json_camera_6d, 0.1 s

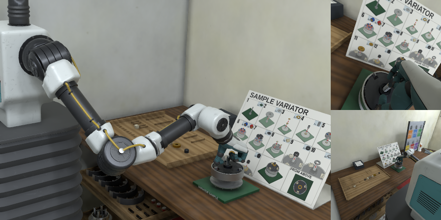R 209 179 1588, -11 86 49, 88 -15 46, 25, tips 17 19 106, 16 73 108, 7 44 74, -10 40 66, -22 39 59. Base. Camera 761, 4 -95 -32
{"arm": {"position": [0.209, 0.179, 1.588], "rotation": [-0.467, -0.485, 0.739, 0.877, -0.147, 0.458], "gripper": 0.025, "thumb": [0.017, 0.019, 0.106], "index": [0.016, 0.073, 0.108], "middle": [0.007, 0.044, 0.074], "ring": [-0.010, 0.040, 0.066], "little": [-0.022, 0.039, 0.059]}, "base": [0.000, 0.000, 0.000]}

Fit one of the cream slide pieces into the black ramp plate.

{"arm": {"position": [0.195, 0.159, 1.624], "rotation": [-0.469, -0.419, 0.778, 0.880, -0.147, 0.452], "gripper": 0.020, "thumb": [0.016, 0.023, 0.106], "index": [0.016, 0.070, 0.108], "middle": [0.007, 0.044, 0.074], "ring": [-0.010, 0.040, 0.066], "little": [-0.021, 0.039, 0.059]}, "base": [0.000, 0.000, 0.000]}
